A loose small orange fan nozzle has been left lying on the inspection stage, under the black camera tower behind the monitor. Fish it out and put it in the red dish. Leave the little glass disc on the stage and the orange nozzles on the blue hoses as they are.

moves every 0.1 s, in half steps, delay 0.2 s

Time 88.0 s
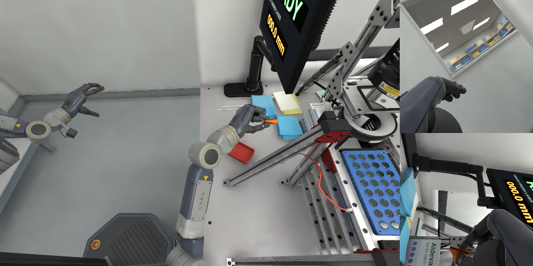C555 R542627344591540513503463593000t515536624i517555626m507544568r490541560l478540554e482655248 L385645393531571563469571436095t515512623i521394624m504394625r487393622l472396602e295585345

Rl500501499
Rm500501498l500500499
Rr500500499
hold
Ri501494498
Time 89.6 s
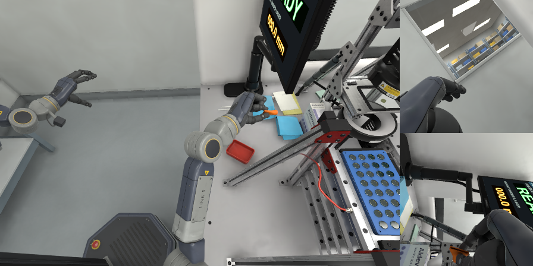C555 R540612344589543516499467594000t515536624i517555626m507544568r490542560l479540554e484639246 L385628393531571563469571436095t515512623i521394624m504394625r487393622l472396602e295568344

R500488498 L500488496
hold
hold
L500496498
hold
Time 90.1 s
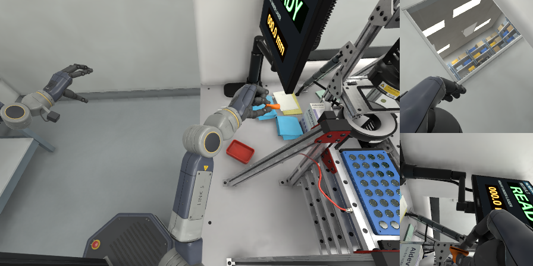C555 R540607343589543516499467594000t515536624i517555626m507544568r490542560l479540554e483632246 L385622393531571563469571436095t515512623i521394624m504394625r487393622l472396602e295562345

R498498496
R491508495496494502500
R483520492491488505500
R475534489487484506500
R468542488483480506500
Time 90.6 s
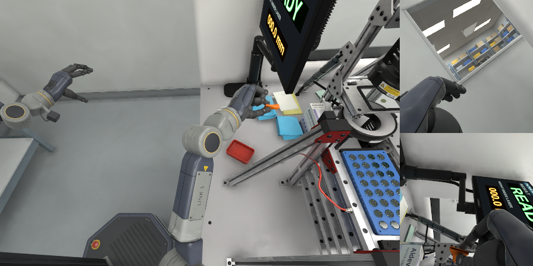C555 R539607343588544517497468595000t515536624i517555626m507544568r490542560l479540554e483632245 L385622393531571563469571436095t515512623i521394624m504394625r487393622l472396602e295562345

R464546486481476508500
R464548486481476510500
R468550488481478510500
R475550489483478508500t501505499i500494498
R478548488485480508500t501506498i500493497m500500499
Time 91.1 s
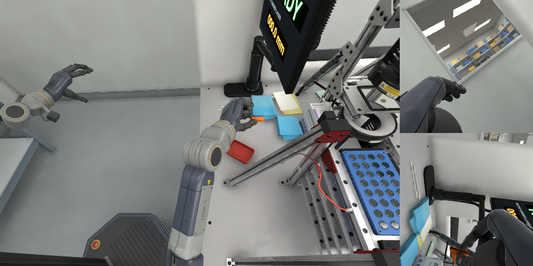C555 R530619341581553526480483597000t515536624i517555626m507544568r490542560l479540554e483633237 L385622393531571563469571436095t515512623i521394624m504394625r487393622l472396602e295562345

R482548488487484508500i501494498r500500499l500501499
R487550490487484506500t501505499i501495499
R487550490487484506500r500499500l500500501
R487550490487484508500t501504499m500500501
R489550489487484508500
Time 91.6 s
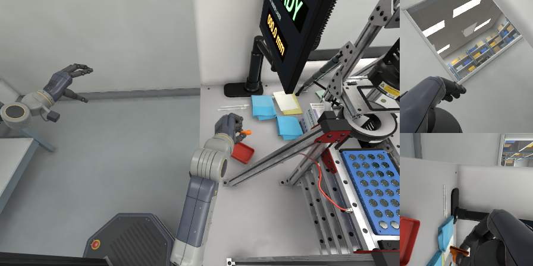C555 R524634339572562531463495593000t516536624i516555626m507544567r490542559l479541554e483634231 L385622393531571563469571436095t515512623i521394624m504394625r487393622l472396602e295562345

R489544491489486505500
R491534493490488503500e507494493
R495518495
hold
hold
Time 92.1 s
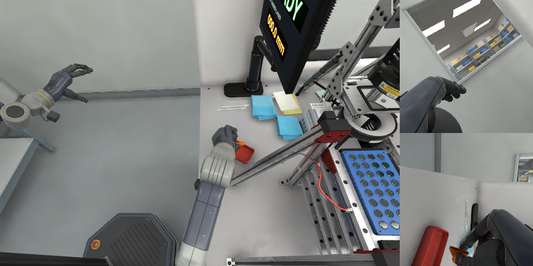C555 R520647337564570533451504587000t516536624i516555626m507544568r490541560l479540555e483634229 L385622393531571563469571436095t515512623i521394624m504394625r487393622l472396602e295562345

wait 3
R500500500
hold
R498498500
hold
hold
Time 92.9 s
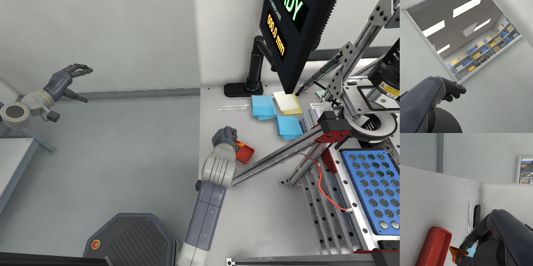C555 R521648337563570533450504587000t516536624i516554626m507544568r490541560l479540555e483633229 L385622393531571563469571436095t515512623i521394624m504394625r487393622l472396602e295562345

R504510500502510500500
R510524501506520497500
R510530501508524497500
R508528501508522497500
R506522499506516497500
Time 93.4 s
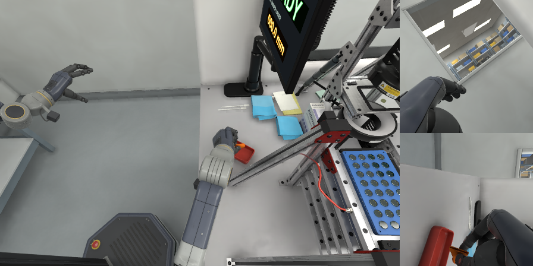C555 R522650337566569530457503590000t516536624i516554626m507544568r490541560l479540555e481636229 L385622393531571563469571436095t515512623i521394624m504394625r487393622l472396602e295562345

R502516498502508498500
R502514498
R500514498
R500512498
R500512498
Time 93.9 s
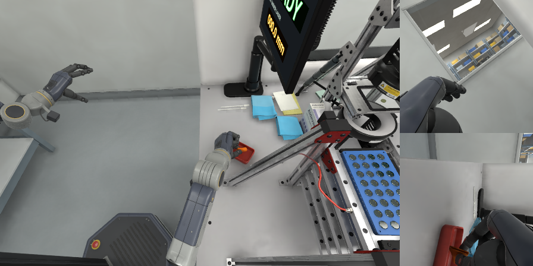C555 R523656337571567524468500595000t516536624i516554626m507544568r490541560l479540555e475641230 L385622393531571563469571436095t515512623i521394624m504394625r487393622l472396602e295562345

R500508498
hold
hold
Rt500504499i501496498r500500501
Rt500501500i500499500r500500501
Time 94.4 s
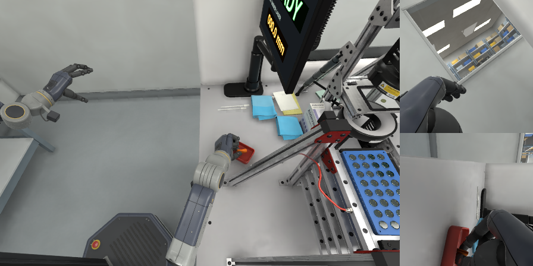C555 R524659337571567524468500595000t516536624i516554626m507544568r490541560l479540555e474641230 L385622393531571563469571436095t515512623i521394624m504394625r487393622l472396602e295562345

Rt500499500i500501500r500500499
Rt500498500i499502500r500500499
Rt500496500i499503500
Rt500496500i499504500
Rt500489500i499513500m500500502r500500502l500500502
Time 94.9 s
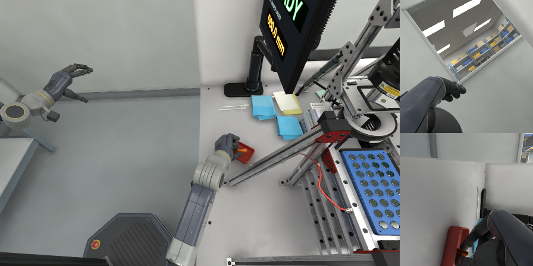C555 R523659337571567524468500595001t516534625i516556626m507544568r490541560l479540555e474641230 L385622393531571563469571436095t515512623i521394624m504394625r487393622l472396602e295562345

Rt500492500m500499504
hold
Rm499499503r500500502l500500502
Rm499500502
Rm500500502r500500502
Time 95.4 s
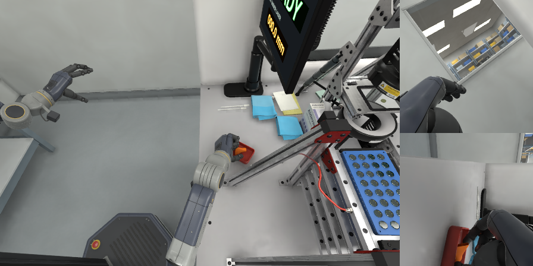C555 R524659337571567524468500595017t516524625i515569626m507543572r490541562l478540557e474641230 L385622393531571563469571436095t515512623i521394624m504394625r487393622l472396602e295562345

Rr499500502l500499501
hold
Rr500500502l501499501
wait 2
R498482498
R498466496t500499500
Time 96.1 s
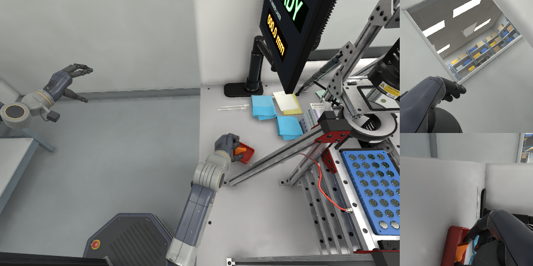C555 R524659337571567524468500595017t515524625i515570626m507543574r490541566l479539560e474641230 L385622393531571563469571436095t515512623i521394624m504394625r487393622l472396602e295562345

R494460497
R489460495t500498500i500502500
R477454491
R464446486t500498500
R456440483t500498500i500502500
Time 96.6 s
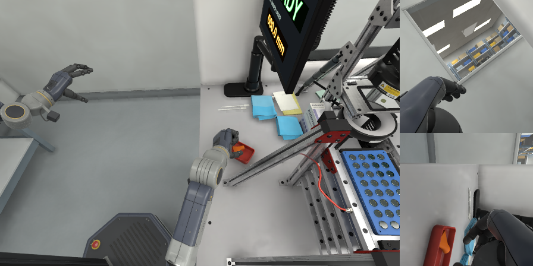C555 R522650337571567524468500595019t515523625i515571626m507543574r490541566l479539560e476640231 L385622393531571563469571436095t515512623i521394624m504394625r487393622l472396602e295562345

R453440481t500498500
R460450485t500498500i500502500
R473464489i500501499
R485482494
hold
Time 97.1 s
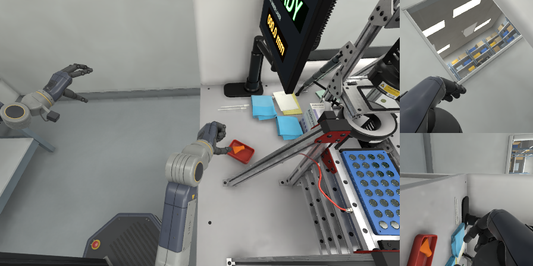C555 R510635333571567524468500595023t515520625i515574626m507543574r490541566l479539560e477639231 L385622393531571563469571436095t515512623i521394624m504394625r487393622l472396602e295562345

hold
hold
hold
hold
hold
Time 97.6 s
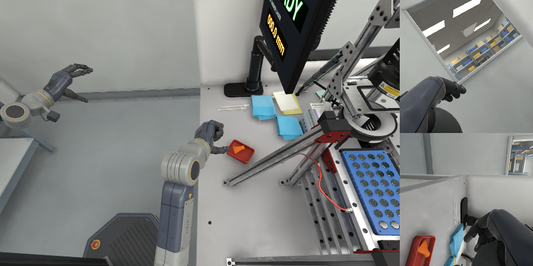C555 R509634333571567524469500595024t515520625i515574625m507543574r490541566l479539560e478639232 L385622393531571563469571436095t515512623i521394624m504394625r487393622l472396602e295562345

hold
hold
hold
hold
hold
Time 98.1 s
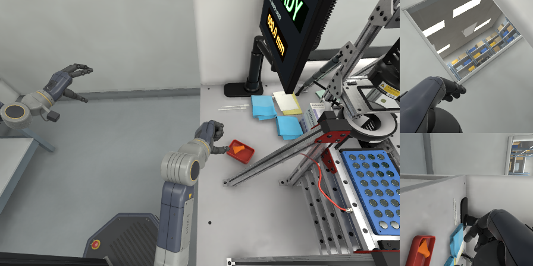C555 R509634333571567524469500595024t515520625i515574625m507543574r490541566l479539560e478639232 L385622393531571563469571436095t515512623i521394624m504394625r487393622l472396602e295562345

done
